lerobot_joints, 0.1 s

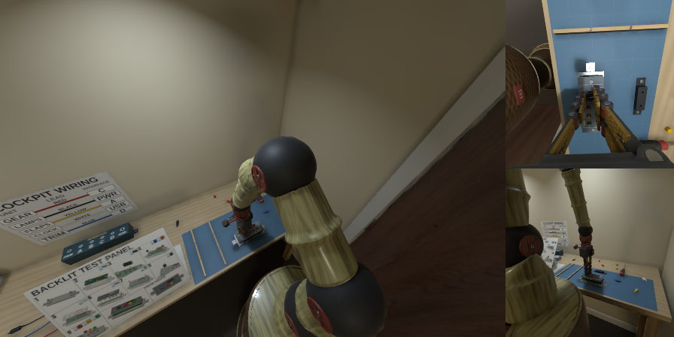R joints -5 -1 45 113 0 23 91, 416 33 921, 0 0 -100, 100 7 0, 16. Torso joints 277. Base. Camera 50 157 1771, 64 -30 -71, -43 -90 0
{"j1.pos": -4.9, "j2.pos": -0.5, "j3.pos": 44.6, "j4.pos": 112.9, "j5.pos": -0.1, "j6.pos": 22.9, "j7.pos": 91.1, "grip.pos": 12, "t1.pos": 277.1, "forward.pos": 0.0, "left.pos": 0.0, "turn_left.pos": 0.0}

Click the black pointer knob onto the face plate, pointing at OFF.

{"j1.pos": -5.0, "j2.pos": 0.2, "j3.pos": 45.0, "j4.pos": 112.4, "j5.pos": 0.2, "j6.pos": 22.2, "j7.pos": 91.0, "grip.pos": 7, "t1.pos": 276.9, "forward.pos": 0.0, "left.pos": 0.1, "turn_left.pos": 0.0}
